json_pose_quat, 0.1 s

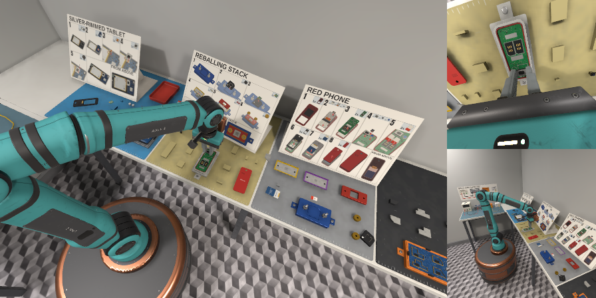R 498 -125 47, 0 0 -100, -20 98 0, 19. Camera 108 -433 780, 49 29 -82, 58 -81 6
{"arm": {"position": [0.498, -0.125, 0.047], "rotation": [0.001, 0.103, -0.995, 0.001], "gripper": 0.019}}

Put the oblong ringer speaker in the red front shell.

{"arm": {"position": [0.498, -0.122, 0.042], "rotation": [0.001, 0.103, -0.995, -0.001], "gripper": 0.015}}
